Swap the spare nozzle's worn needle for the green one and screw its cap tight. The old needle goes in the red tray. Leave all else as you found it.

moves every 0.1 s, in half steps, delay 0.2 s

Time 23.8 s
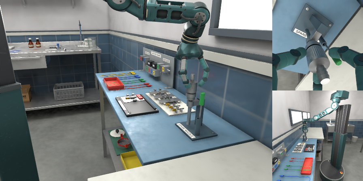C519 R552554428504596472516471406046t500468653i527516653m473516652e488479433

R502500499500618500500
R503500497500618500500
R505500497501616498500
R503502497501612498500
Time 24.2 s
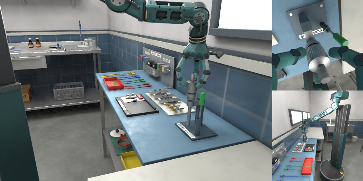C519 R552554428482596478440471425046t500468653i527516653m473516652e487480433

R502500499500590500500
R500500500500564500500
R500500500498534499500
hold
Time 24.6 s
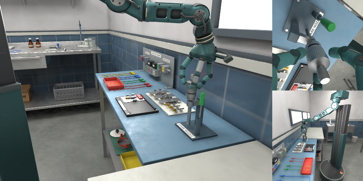C519 R552554427472596495406471482046t500468653i527516653m473516652e487480433

hold
hold
Rt500506500i496497500m504498500
hold
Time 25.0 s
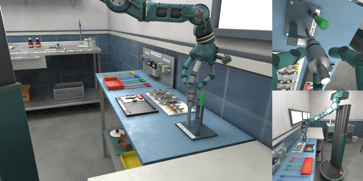C519 R552554427472596497404472492046t500468653i527516653m473516652e487481433

Rt500506500i496497500m504498500
Rt500501500i495497500m504498500
Ri500500499m504498500
Rt500507498i493496497m506497498
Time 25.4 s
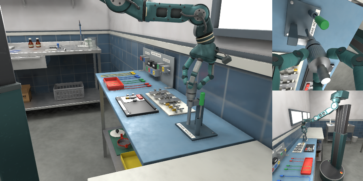C519 R552554427472596497404472492037t500473653i523513653m477513652e487481433

Rt500519492i479488489m519489490
Rt500523489i474485485m523486486
R499498502500490500500t500521491i476486487m522487488
R498498501500468500500t500519491m521488488
R497496503502438501500t500518492
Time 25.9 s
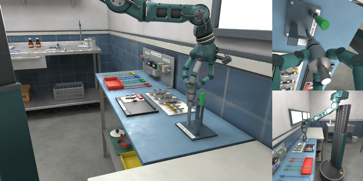C519 R552554428472596496405472490033t500476652i522513652m479512652e487481433

R495496503501408502500m520488489
R495498503499390502500
R495498503500382500500t500520491i475485486m522488487
R493496502500380500500t500522490i473484484m525486485
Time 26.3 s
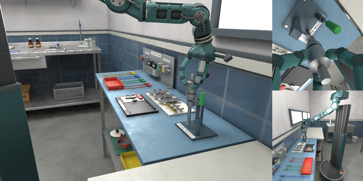C519 R552554428476596484421471446033t500476652i522513652m479512652e487481433

R494496500500380500500t500524488i470482481m527484482
R496498501500380500500t500523489i471483483m526485484
R496498499500382500500t500524488i470482481m527485483
R496496499499380502500t500524488i469482480m529484482
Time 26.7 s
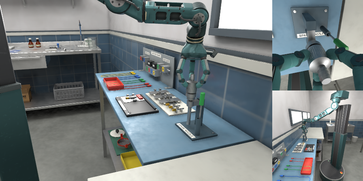C519 R551554428497596472489471405032t500476652i522513652m480512651e486482433

R497496497499380502500
R499498498499382502500m528484482
R499496498498382499500
R501496498499380498500
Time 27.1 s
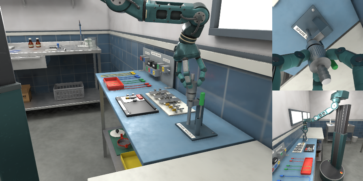C519 R551554428519596480565472429032t500476652i522513652m480512651e487481432

R501498498498380499500
R502496499498380499500
R504496499498380499500
R504498499498380499500
